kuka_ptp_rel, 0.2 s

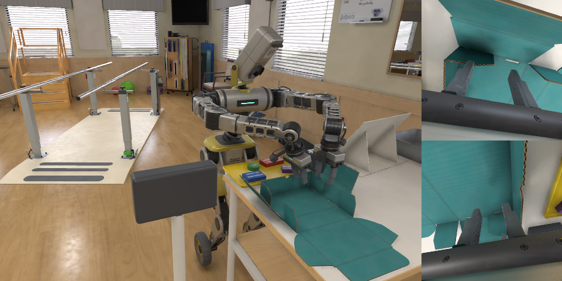R joints 91 11 -93 59 106 -74 -46, 550 12 882, -1 34 -94, -100 -4 0, 35. L joints 95 14 -99 55 99 -87 -48, 573 106 881, -1 0 -100, 100 4 -1, 58. Torso joints 328. Base. Camera 1340 -657 1399, -88 33 -35, 35 94 1

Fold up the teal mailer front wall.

R: PTP_REL {A1 3.24, A2 3.36, A3 -1.99, A4 10.68, A5 -0.67, A6 -0.27, A7 7.75}
R: GRIP(21.4)
L: PTP_REL {A1 0.49, A2 -0.12, A3 0.20, A4 -0.30, A5 0.25, A6 -0.61, A7 -0.18}
L: GRIP(58.0)
SET_torso({t1 -5.9})
